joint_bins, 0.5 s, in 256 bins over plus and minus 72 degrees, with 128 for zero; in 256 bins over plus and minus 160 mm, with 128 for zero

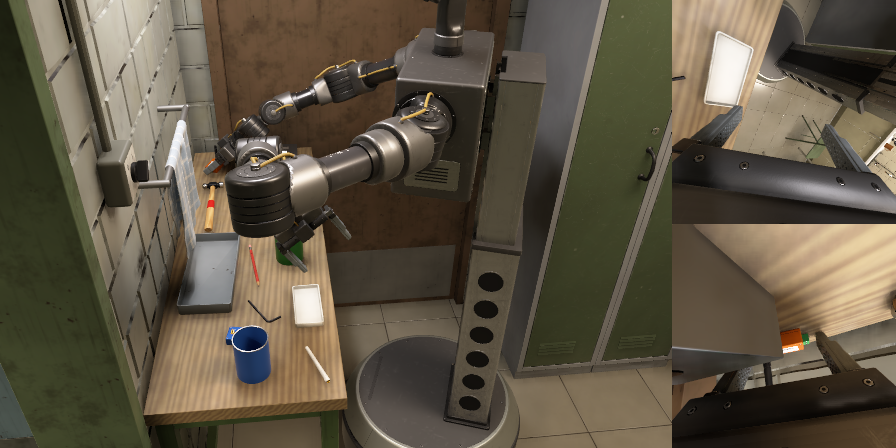R joints 62 25 -80 58 -23 -36 95, 784 -255 19, 73 -4 -68, 4 100 -1, 85. L joints 101 62 -110 139 -71 27 -71, 252 303 171, -48 -26 -84, -70 -46 54, 110. Torso joints 757. Base. Camera -58 1333 971, 22 -80 -56, -97 -26 -1

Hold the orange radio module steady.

128 128 129 128 128 129 128 74 128 128 128 128 128 128 128 255 128 128 128 128
